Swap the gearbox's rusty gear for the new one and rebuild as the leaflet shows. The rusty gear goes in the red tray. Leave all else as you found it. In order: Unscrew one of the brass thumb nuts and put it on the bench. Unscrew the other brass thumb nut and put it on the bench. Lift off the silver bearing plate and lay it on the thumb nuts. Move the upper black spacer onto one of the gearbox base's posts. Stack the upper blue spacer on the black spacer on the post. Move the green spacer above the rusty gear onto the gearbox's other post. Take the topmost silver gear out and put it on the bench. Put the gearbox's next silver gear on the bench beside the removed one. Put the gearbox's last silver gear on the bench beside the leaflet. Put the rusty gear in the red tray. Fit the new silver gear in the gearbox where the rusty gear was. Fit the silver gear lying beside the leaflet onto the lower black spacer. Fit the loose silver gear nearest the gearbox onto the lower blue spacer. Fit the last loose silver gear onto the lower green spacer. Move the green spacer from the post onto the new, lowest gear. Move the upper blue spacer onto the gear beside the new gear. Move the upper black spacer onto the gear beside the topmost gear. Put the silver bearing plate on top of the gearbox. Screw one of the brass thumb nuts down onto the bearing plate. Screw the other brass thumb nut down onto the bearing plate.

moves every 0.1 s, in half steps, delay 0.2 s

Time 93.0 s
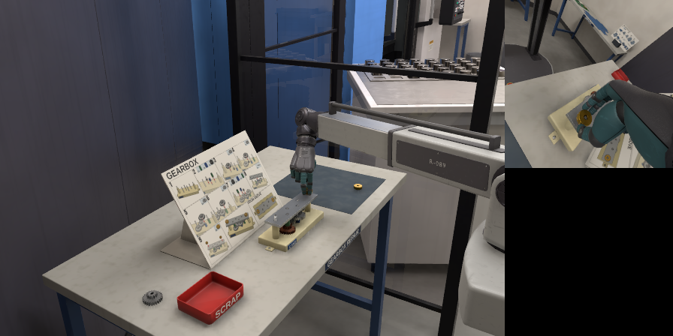C523 R539670600500600500472500404028t516526622i524569623m507569623r492528564l482531556e555617606

R500500500500616500500t500496500i499506499r500500505l500500505
R500500500499618502500i499503500r500502508l500500506
R501500498501616503500l500501509
R501500498502618501500i500499500r500501505l500500505
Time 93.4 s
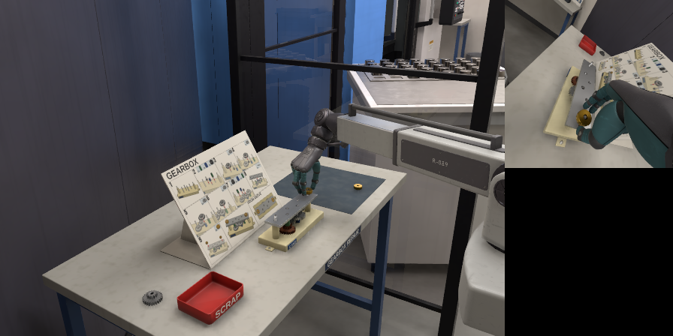C523 R539670600501600500417501444037t515522622i524574623m507573623r492528567l482531559e570617596

R500500500503618499500m500499500r500501503l500501504
R500500500503616499500r500501503l500501502
R498500499502612501500r500501503l500501502
R498500499503608499500l500501502
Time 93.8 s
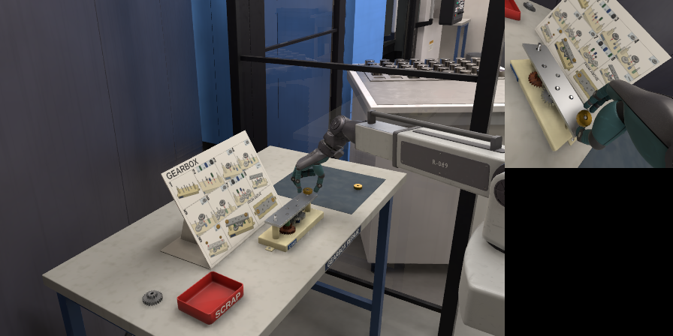C523 R539670600501600499403501526038t515521622i523574623m507574623r492530575l482532566e577617575

R498500499503606499500l500500503
R497500501503606499500l500500503
R497500501504608498500
R497498501502614497500
